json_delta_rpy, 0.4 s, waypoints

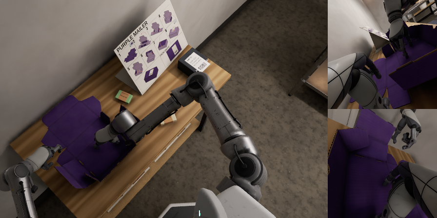R 631 -33 18, 1 1 -100, 55 83 1, 52, tips 11 3 133, 16 95 135, 7 47 78, -11 44 70. L 738 164 69, 5 -29 -96, -18 94 -29, 31, tips 14 -18 122, 16 -83 124, 6 -47 80, -11 -43 71. Base. Camera 170 115 1303, 27 -33 -90, -74 -67 2

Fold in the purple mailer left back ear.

{"right": {"position": {"x": -1.0, "y": -2.4, "z": -16.4}, "rotation": {"roll": -0.3, "pitch": 0.5, "yaw": -0.1}, "grip": 0.46, "thumb": {"thumb_x": -0.1, "thumb_y": 3.5, "thumb_z": 0.3}, "index": {"index_x": 0.1, "index_y": 0.7, "index_z": 0.3}, "middle": {"middle_x": 0.0, "middle_y": 0.1, "middle_z": -0.5}, "ring": {"ring_x": 0.0, "ring_y": 0.0, "ring_z": -0.6}}, "left": {"position": {"x": 2.2, "y": 0.1, "z": -33.4}, "rotation": {"roll": -1.2, "pitch": -0.5, "yaw": 2.2}, "thumb": {"thumb_x": 0.1, "thumb_y": 0.4, "thumb_z": 0.9}, "index": {"index_x": -0.4, "index_y": 0.6, "index_z": 0.0}, "middle": {"middle_x": 0.0, "middle_y": 0.0, "middle_z": 0.1}, "ring": {"ring_x": 0.0, "ring_y": -0.3, "ring_z": 0.1}}, "base": {"forward": -0.1, "left": -0.1, "turn_left": 0.0}}
